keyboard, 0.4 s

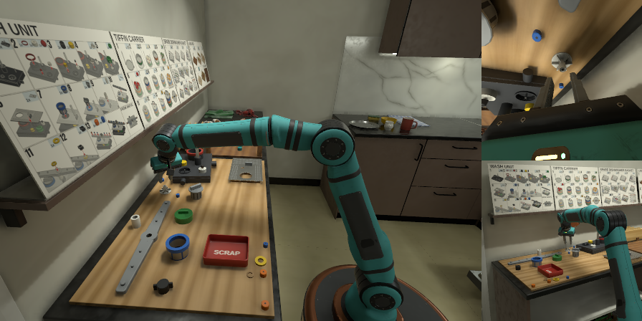R -306 499 900, -23 92 33, -81 0 -59, 32. Camera 579, 1 42 91, 100 -2 0

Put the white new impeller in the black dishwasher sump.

> a1 f4 s3
